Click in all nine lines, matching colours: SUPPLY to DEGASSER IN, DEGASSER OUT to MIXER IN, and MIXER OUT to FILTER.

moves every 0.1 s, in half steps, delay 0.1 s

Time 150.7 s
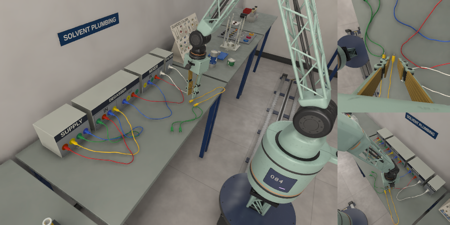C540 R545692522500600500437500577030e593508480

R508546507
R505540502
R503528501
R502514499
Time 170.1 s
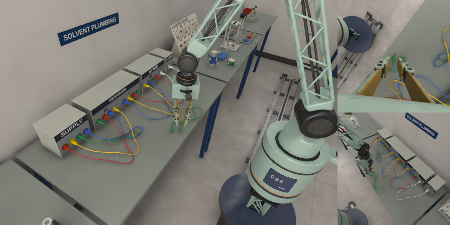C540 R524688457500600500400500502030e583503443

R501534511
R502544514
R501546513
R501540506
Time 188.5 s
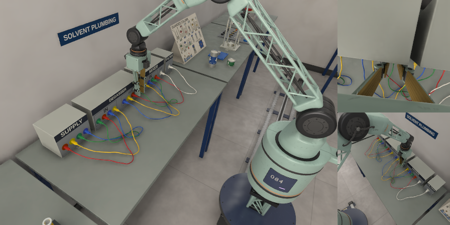C540 R466690523500600500552500585030e552537479

R511492495
R523482487
R535474477500500500540
R547464469500500500540
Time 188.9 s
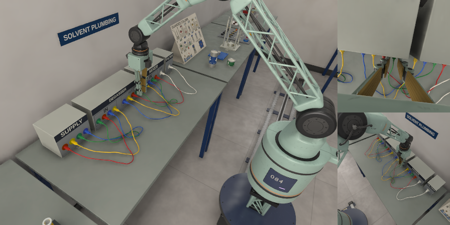C540 R471687520500600500552500585030e556532477

R555456466500500500540
R558448464499500498540
R562444462498500496540
R564440461498500496540
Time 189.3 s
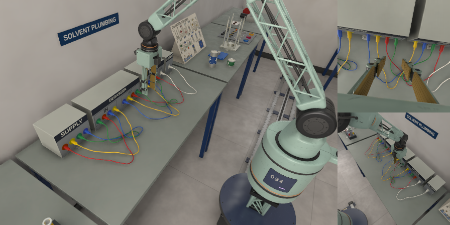C540 R484676512499600501552500585071e568519470

R564440461498500496540
R558446464498500496540
R546458472498500496540
R527476483498500496540
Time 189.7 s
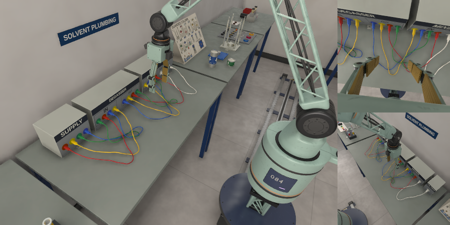C540 R496665505498600501552500585126e582508462

R512488492497500495540
R504496498497500495535
hold
hold
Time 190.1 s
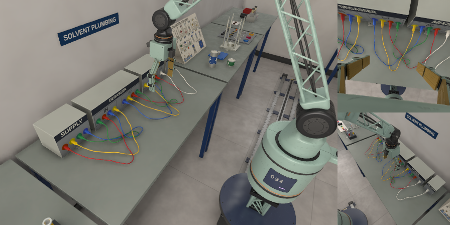C540 R498663504500600500552500585175e583507462

hold
hold
hold
hold
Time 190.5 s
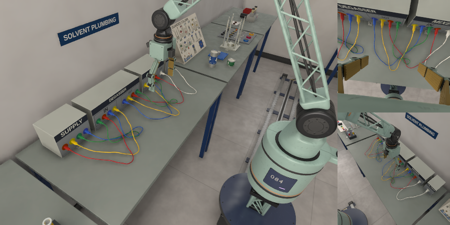C540 R498663504500600500552500585175e582508462

hold
hold
hold
hold
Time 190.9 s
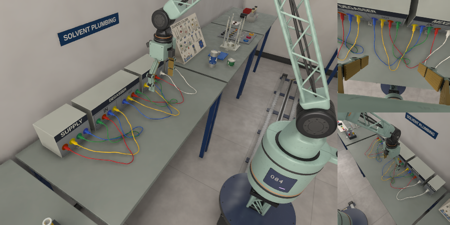C540 R498663504500600500552500585175e582508462

hold
hold
hold
hold
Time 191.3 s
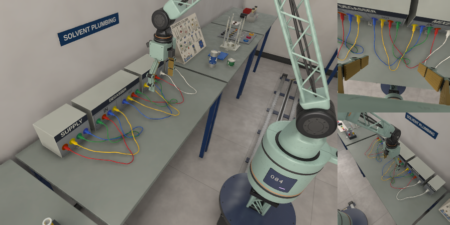C540 R498663504500600500552500585175e582508462

done
